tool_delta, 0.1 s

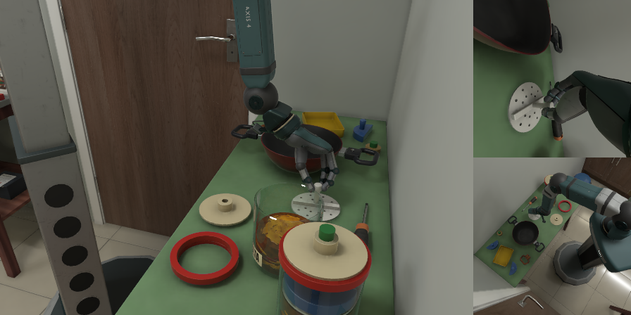R 183 471 735, 11 88 -47, 98 -1 22, 11, tips 15 33 124, 24 58 126, 6 59 125. Base. Camera 531, 0 48 88, 100 0 0

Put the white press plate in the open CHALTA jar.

R494500490500500500489t501510497i499494498m500497499 B500500500
